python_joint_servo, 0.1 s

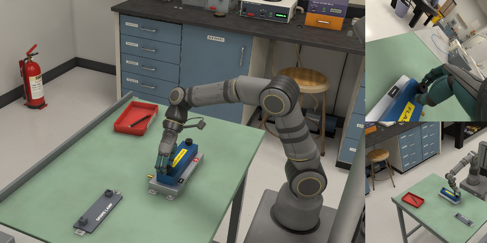R joints -20 18 -27 99 47 73 -111, 457 81 84, 1 -2 -100, 7 100 -1, 31, tips 13 17 104, 18 61 105, 4 61 105. Torso joints 467. Base. Camera 43 1015 842, 32 -80 -50, -92 -40 5
arm.servo_j([-0.349, 0.323, -0.477, 1.728, 0.823, 1.276, -1.929])
arm.gripper.move(0.031)
arm.move_thumb(0.013, 0.017, 0.104)
arm.move_index(0.018, 0.061, 0.105)
arm.move_middle(0.004, 0.061, 0.105)
torso.move(0.467)
base.move(0.000, 0.000, 0.000)

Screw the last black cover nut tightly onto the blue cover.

arm.servo_j([-0.261, 0.557, -0.370, 1.387, 0.680, 1.680, -2.339])
arm.gripper.move(0.026)
arm.move_thumb(0.013, 0.021, 0.104)
arm.move_index(0.017, 0.058, 0.105)
arm.move_middle(0.004, 0.058, 0.105)
